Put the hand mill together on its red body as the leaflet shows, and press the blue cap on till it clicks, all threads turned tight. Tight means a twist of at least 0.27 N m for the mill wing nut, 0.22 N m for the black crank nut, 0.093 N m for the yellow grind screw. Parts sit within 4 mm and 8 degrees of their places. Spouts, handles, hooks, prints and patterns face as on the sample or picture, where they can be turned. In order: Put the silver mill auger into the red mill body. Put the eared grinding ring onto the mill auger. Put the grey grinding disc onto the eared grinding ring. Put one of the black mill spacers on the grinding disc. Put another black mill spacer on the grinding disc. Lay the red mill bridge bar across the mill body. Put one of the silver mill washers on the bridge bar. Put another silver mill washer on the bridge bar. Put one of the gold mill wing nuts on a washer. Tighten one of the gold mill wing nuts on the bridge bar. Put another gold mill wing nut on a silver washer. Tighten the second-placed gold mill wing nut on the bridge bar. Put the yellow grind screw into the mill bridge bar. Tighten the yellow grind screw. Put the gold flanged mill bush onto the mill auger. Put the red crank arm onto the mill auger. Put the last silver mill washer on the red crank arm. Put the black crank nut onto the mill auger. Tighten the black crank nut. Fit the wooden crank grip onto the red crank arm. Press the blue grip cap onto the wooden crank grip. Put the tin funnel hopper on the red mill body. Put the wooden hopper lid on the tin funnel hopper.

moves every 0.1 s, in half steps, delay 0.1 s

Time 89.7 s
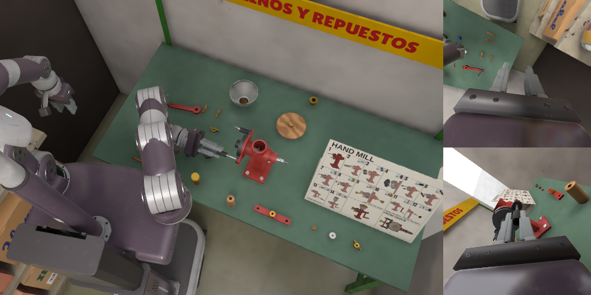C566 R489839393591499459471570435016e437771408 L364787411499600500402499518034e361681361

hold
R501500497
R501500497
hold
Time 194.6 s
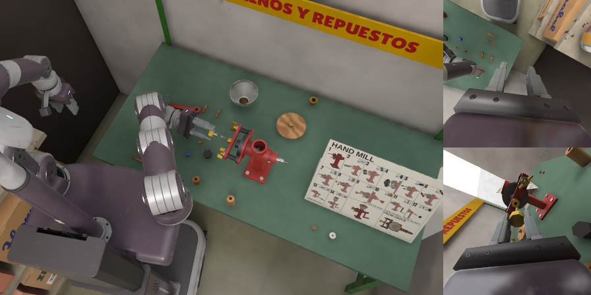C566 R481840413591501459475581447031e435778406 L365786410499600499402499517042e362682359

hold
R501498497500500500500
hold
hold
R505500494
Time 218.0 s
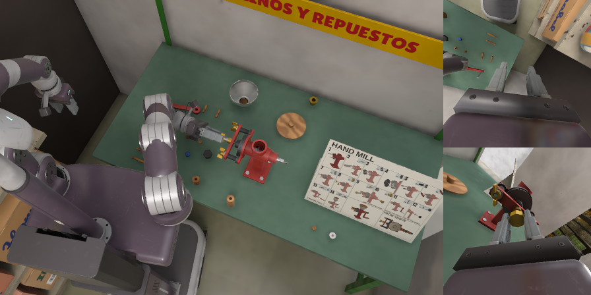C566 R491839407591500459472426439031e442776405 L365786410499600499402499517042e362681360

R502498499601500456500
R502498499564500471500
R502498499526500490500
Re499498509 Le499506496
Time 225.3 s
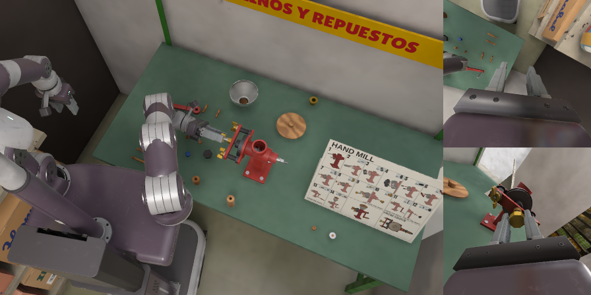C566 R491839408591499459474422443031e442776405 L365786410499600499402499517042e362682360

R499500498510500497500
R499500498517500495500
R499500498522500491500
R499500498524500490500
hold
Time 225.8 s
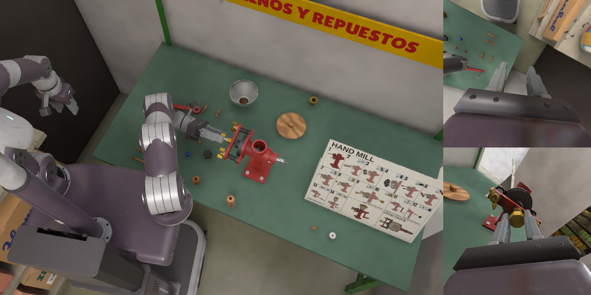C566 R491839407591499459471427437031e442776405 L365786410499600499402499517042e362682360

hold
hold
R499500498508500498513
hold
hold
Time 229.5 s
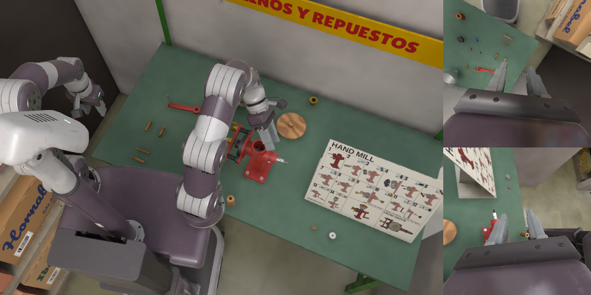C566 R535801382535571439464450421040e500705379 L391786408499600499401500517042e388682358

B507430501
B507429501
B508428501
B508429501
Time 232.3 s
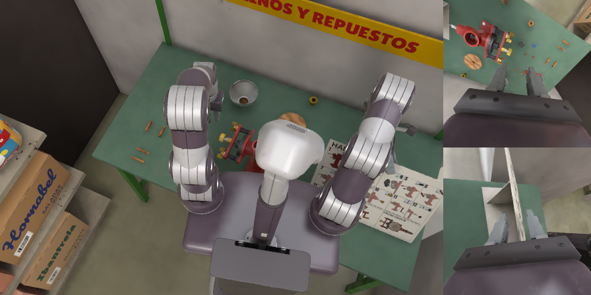C566 R631821367534571438463450422040e598717377 L480786402499600499401499517042e477682351

hold
hold
R497498499500500500460
hold
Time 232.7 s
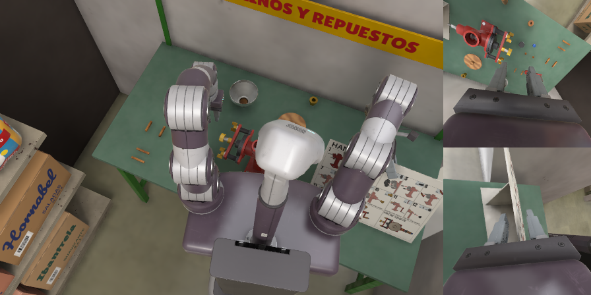C566 R632823365534571439464450422040e599718377 L480786402499600499401499516042e477682351

R499498498
hold
hold
hold
hold
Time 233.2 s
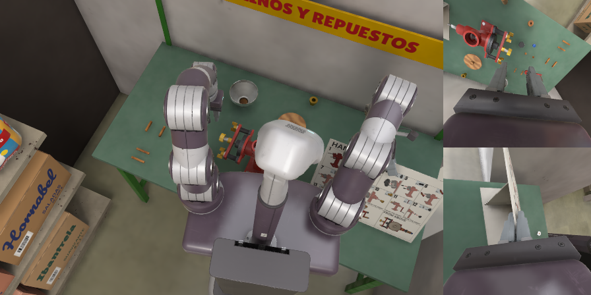C566 R632823365534571438464449422007e599718377 L480786402499600499401499517042e477682351

hold
R504486505
R510474518
R519476542
R527486565
R533494578
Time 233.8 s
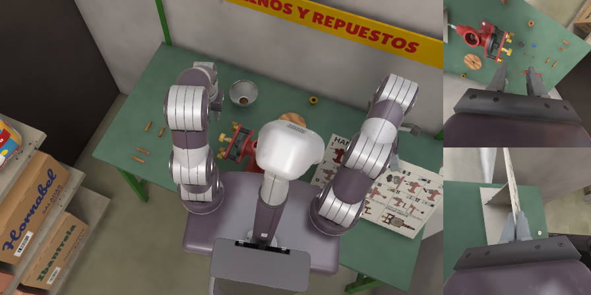C566 R634820369534571438464450422007e599717378 L480786402499600499401499517042e477682351

R534498584
R536498581
R535498577
R525502559
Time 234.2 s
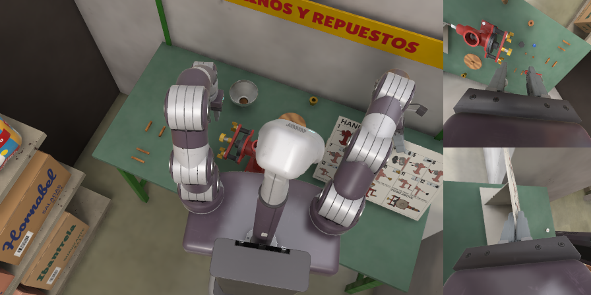C566 R642820386533571438463449422007e602725384 L480786402499600499401499517042e477682351

R516508537
R507514517
R502516506
hold
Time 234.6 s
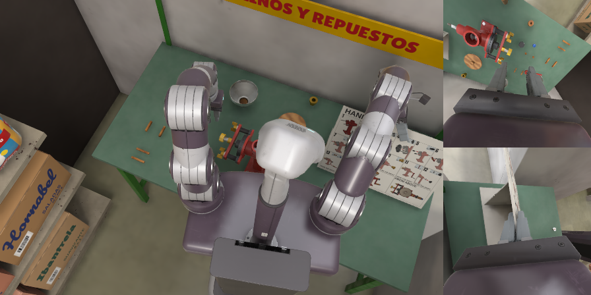C566 R646822396534571439463450422007e603733388 L480786402499600499401499517042e477682351

R497504499500500500533
hold
hold
hold
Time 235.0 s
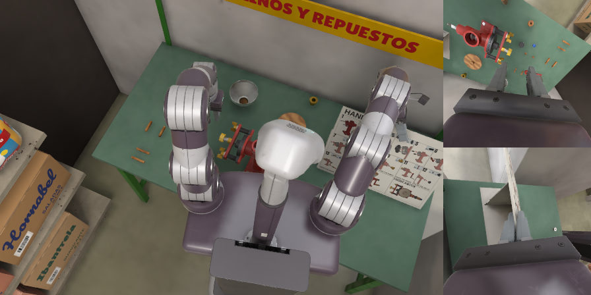C566 R646823396534571438463449422007e603734388 L480786402499600499401499517042e477682351

hold
hold
hold
hold
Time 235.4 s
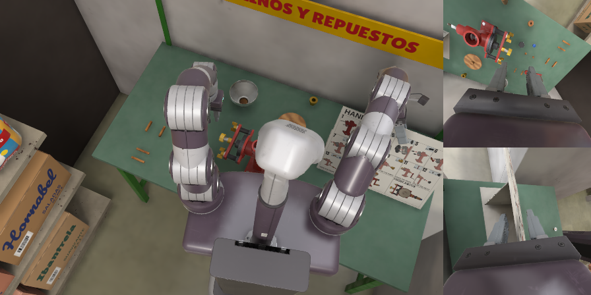C566 R646824396534571438463449422040e603735388 L480786402499600499401499517042e477682351

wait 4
R497498499
hold
hold
hold
R486474517
R475448539500498500512
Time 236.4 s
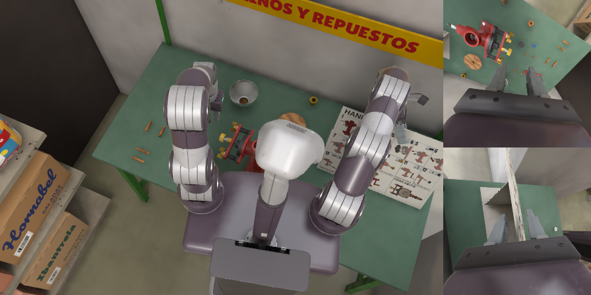C566 R646824396534571438463450422040e603734388 L480786402499600499401499517042e477682351

R462428560503492503500
R454422569504480507500
R446430569505456515500
R440446563505436522500
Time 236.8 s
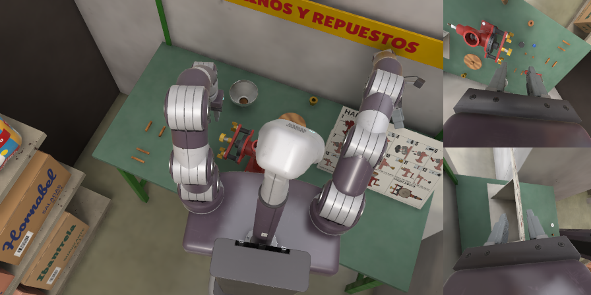C566 R639811408537573442470450418040e597728390 L480786402499600499401499516042e477682351

R438460555498424521500
R440472548492420515500
R440480544487418510500
R444484541483418505500
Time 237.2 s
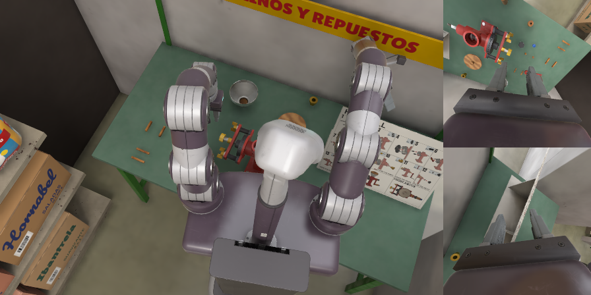C566 R627802420550579464521448417052e584717387 L480786402499600499401499516042e477682351

R445490538479418500500
R446492536476418497500
R446496534473420494500
R447498533472420492500
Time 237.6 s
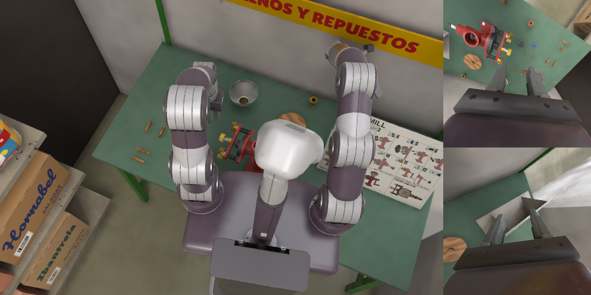C566 R616800429564576487563439453052e574711384 L480786402499600498401499517042e477682351

R449502533471420488500
R449504533471420486500
R451508532467420483500
R451510532467422481500
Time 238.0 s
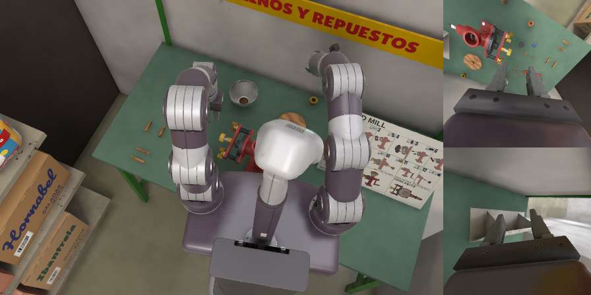C566 R605801437570570511570429509052e566710382 L480786402499600499401499517042e477682351

R453514531469422480500
R455516529468422479500
R456520528468422477500
R458524528468422477500
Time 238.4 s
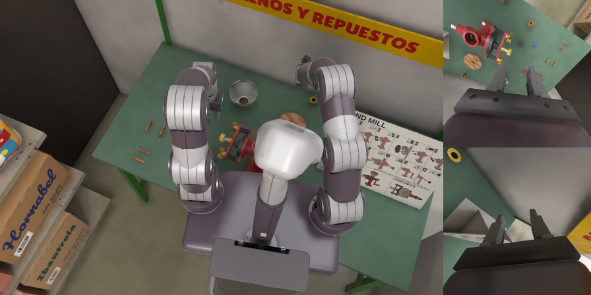C566 R595804444567566535539430559052e561711382 L480786402499600499401499517042e477682351

R458530528469422476500
R462534525471422475500
R465540523471422475500
R467544523471422475500
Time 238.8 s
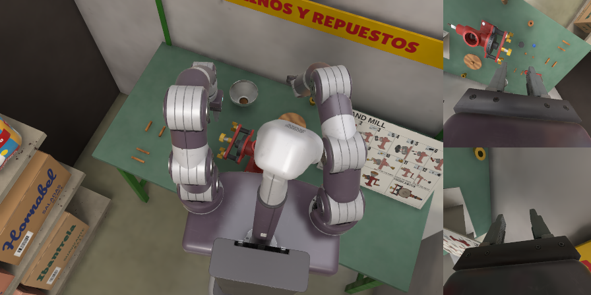C566 R586810450553566554485445582052e560713383 L480786402499600499401499517042e477682351

R471550522472422477500
R477556520473422479500
R484564517473422481500
R490570516473422481500
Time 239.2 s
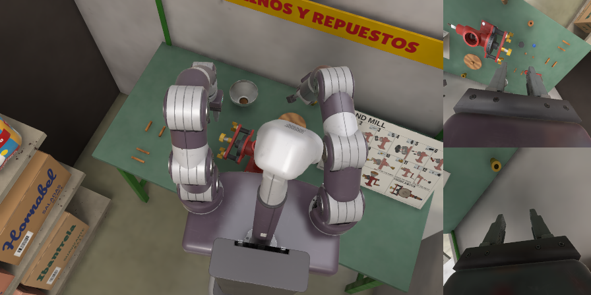C566 R579821455530572563433469568052e564718386 L480786402499600499401499517042e477682351

R496580514473422481500
R504588511469428482500
R515596508465454490500
R522598510463482497500
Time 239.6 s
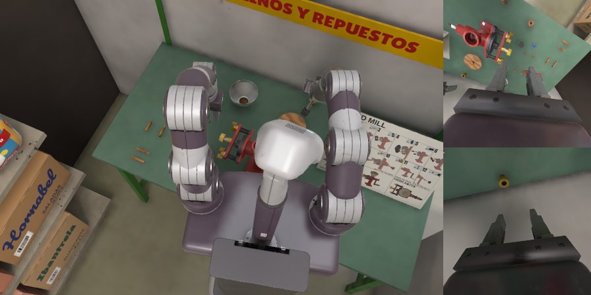C566 R577838458506582556404490525052e572730391 L480786402499600499401499517042e477682351

R522594510466498500500
R518582511475502500500
R514562510486502496500
R509544510494500495500
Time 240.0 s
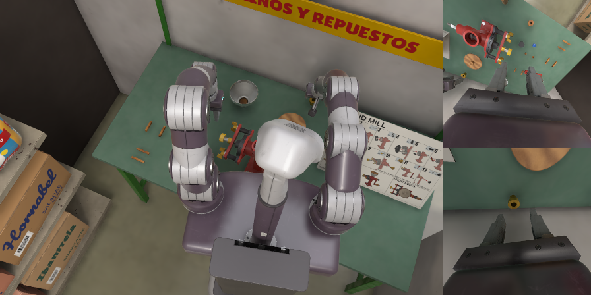C566 R581858460504593535402497518052e576748398 L480786402499600499401499517042e477682351

R504520507499498496500
R503506501
hold
hold
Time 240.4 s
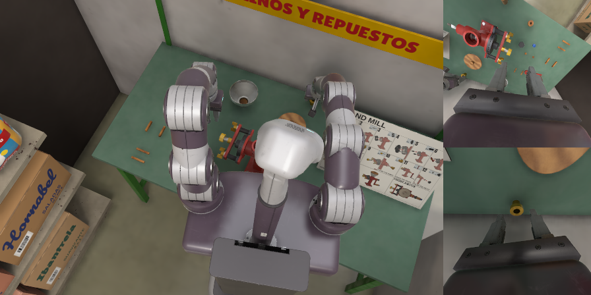C566 R582864462506594532401500516052e576755399 L480786402499600499401499517042e477682351

R502520508
R503544518
R503550518
R504536513
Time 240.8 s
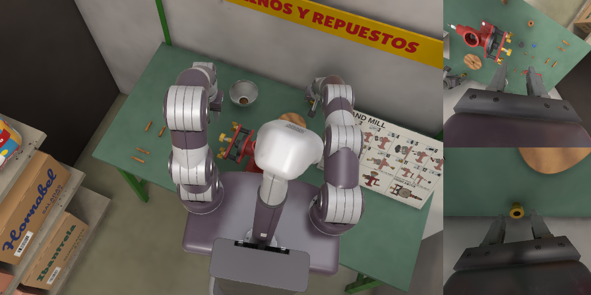C566 R583869464506594532401500517052e576761400 L480786402499600499401499517042e477682351

R502518506
hold
R499498498
R499498498502502499460
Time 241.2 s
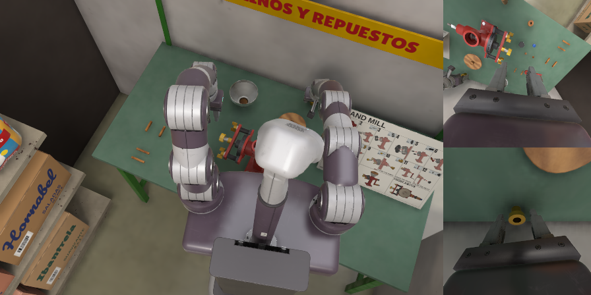C566 R583874466506594533401500517052e576768400 L480786402499600499401499517042e477682351

R499498498502502499460
R500498500500500500460
hold
R501498497
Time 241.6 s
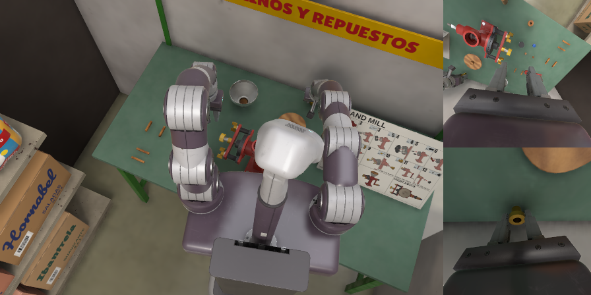C566 R583874466506594533402500517033e576768400 L480786402499600499401499517042e477682351

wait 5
R501498497
hold
hold
hold
R499468498503500501500
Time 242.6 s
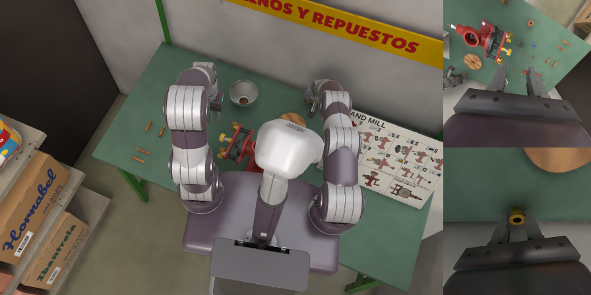C566 R584874466506594533402500517033e576768400 L480786402499600499401499517042e477682351

R494436502505500503500
R476406512514498504500
R454392521525494505500
R440390521534490502500
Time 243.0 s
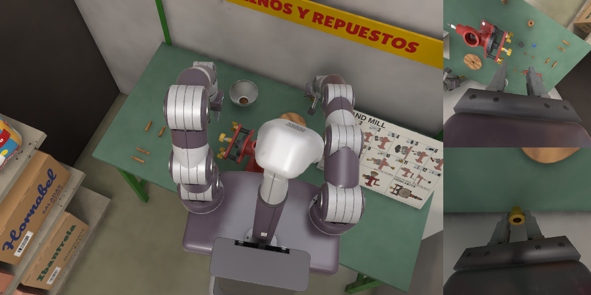C566 R582863467504593538401498517033e575757399 L480786402499600498401499516042e477682351

R435402514540490502500
R442424495535494512500
R452444475525500526500
R465462454510504539500
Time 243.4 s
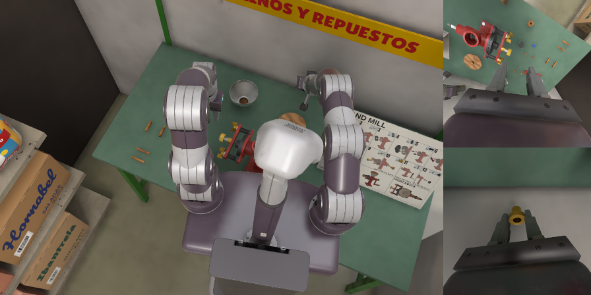C566 R570843470499580560401491510033e570740395 L480786402499600498401499517042e477682351

R476472436498508547500
R483480413486510555500
R487486393475512560500
R494494374462514560500
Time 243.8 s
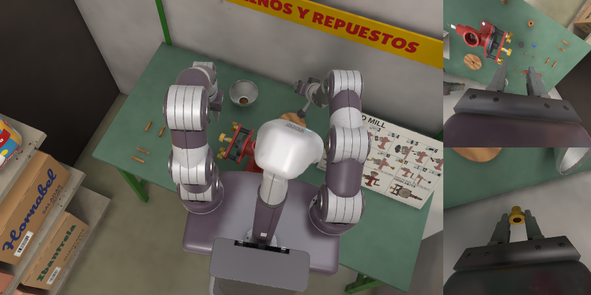C566 R564837457478575562409461516033e574730392 L480786402499600498401499517042e477682351

R499498362456516560500
R501502357451520557500
R501506357448522556500
R500510358448524554500
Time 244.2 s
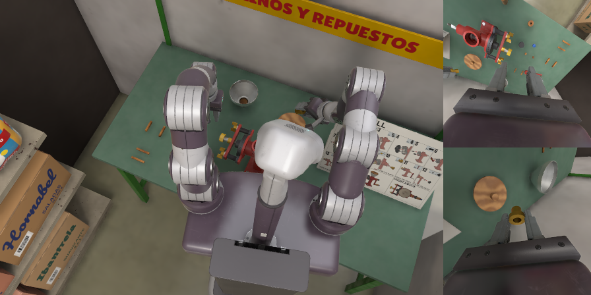C566 R563836430453576545435436541033e586724389 L480786402499600498401499517042e477682351

R498512360448528554500
R496512365449534558500
R492510375451538559500
R489508390456542560500
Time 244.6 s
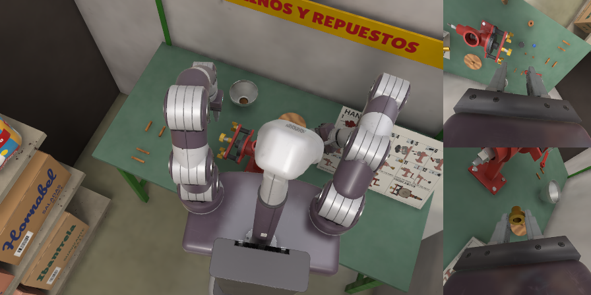C566 R562837402432566532474438574033e603730385 L480786402499600499401500517042e477682351

R484506409460546559500
R480504431466544552500
R476502449473538546500
R471500467482526535500
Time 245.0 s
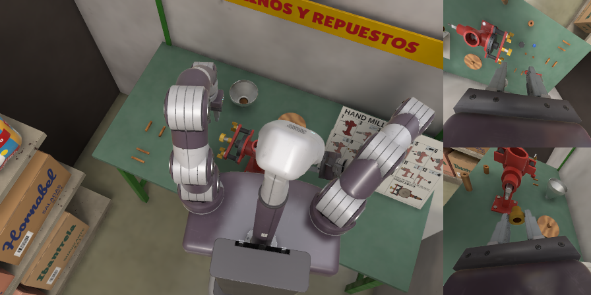C566 R559838383420544540523461589033e622748376 L480786402499600499401499517042e477682351

R472500484490512522500
R481500493495502512500
hold
R497498499500500500500
